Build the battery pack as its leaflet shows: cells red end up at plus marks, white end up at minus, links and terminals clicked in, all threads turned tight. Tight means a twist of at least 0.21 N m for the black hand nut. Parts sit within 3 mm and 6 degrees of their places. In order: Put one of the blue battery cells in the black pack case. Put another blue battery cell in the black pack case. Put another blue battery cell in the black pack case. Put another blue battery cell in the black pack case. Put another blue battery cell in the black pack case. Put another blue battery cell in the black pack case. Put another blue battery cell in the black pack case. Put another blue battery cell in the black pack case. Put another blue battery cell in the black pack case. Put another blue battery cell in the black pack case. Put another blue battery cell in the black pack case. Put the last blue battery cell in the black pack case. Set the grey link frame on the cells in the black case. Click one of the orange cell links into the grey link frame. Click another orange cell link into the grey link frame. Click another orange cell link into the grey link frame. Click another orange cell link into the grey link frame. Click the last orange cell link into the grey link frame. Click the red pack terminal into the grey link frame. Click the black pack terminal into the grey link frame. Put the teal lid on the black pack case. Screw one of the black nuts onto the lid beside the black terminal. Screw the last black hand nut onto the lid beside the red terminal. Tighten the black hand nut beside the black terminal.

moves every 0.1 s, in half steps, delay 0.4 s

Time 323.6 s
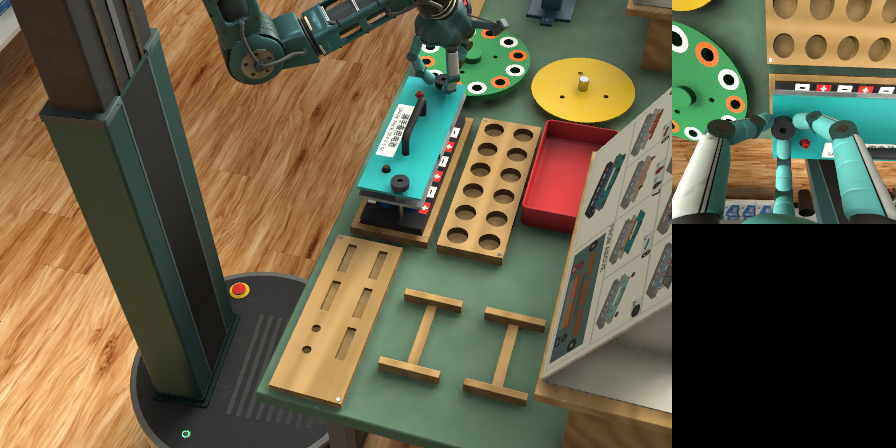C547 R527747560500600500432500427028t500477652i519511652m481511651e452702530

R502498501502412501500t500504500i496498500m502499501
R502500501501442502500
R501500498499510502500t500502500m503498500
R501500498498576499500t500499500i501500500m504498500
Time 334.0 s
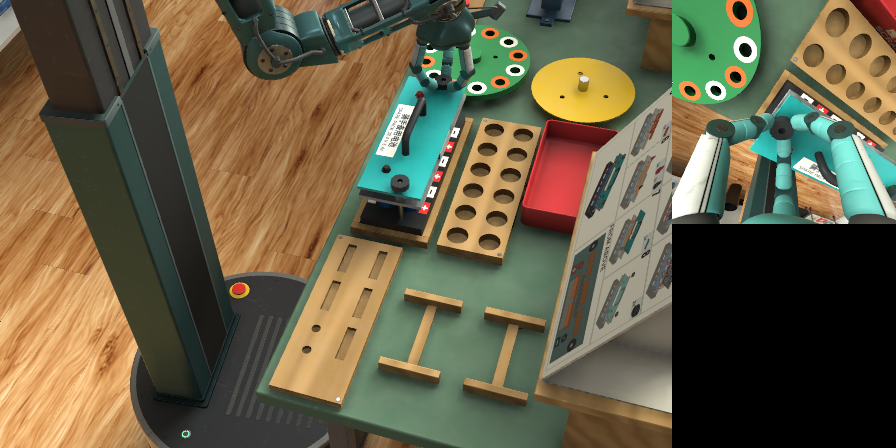C547 R527747559499600499464499407022t500478652i515509651m484509651e459701530

R501498502500426500500t500498500i502501500m498501500
R502500501500396500500t500498500
R502500499500388500500
R502500499500388500500
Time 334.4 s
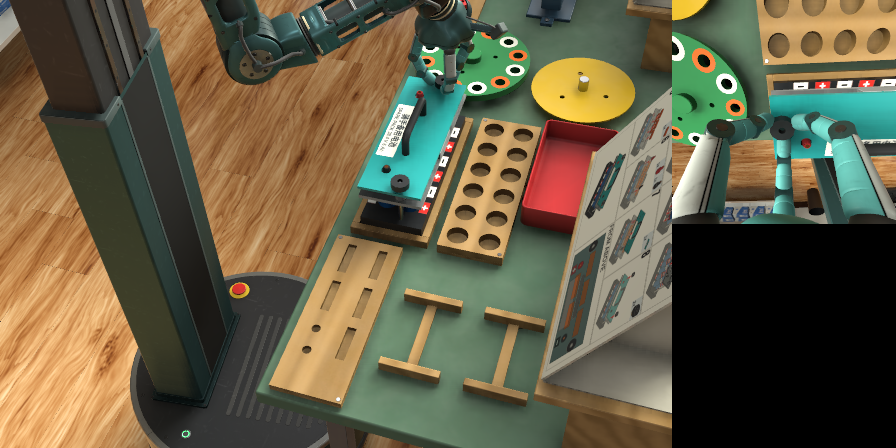C547 R527747560500600500422500438026t500477652i517510652m482510652e451702530

R502500501502392501500t500502501i499500501m501499501
R500498500501412502500t500504501i502501501m503498501
R500498500499442502500t500505500
R500500500500510500500t500502499i499500500m501499499
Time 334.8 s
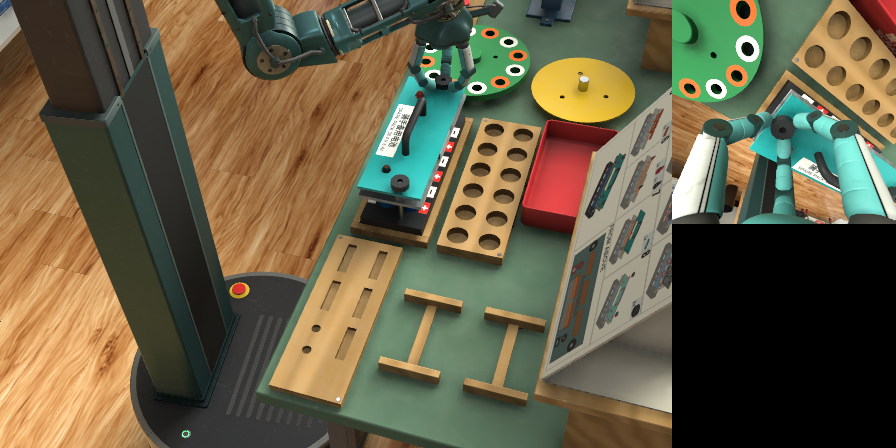C547 R527747560500600499487499401029t500475652i519511652m481511652e459701530

R502500501500576500500t500506497i491495496m509495495
R500500500500608500500t500509496i486492494m513492493
R500500500500612500500t500512495i486492493m514492492
R500500500500612500500t500512494i485491492m516491491
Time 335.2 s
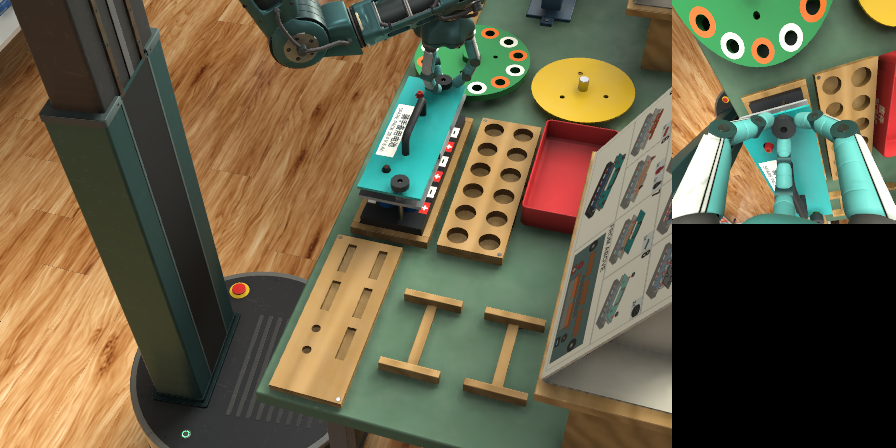C547 R527747560500600500539500408028t500478653i520512653m482511653e469697532

R500500500499608498500t500510496i488493494m513492493
R500498500499588498500t500503499i496498498m505497498
R500498500501558498500t500499500i501500500m499500500
R500498500501490498500t500498500i502501500m499501500
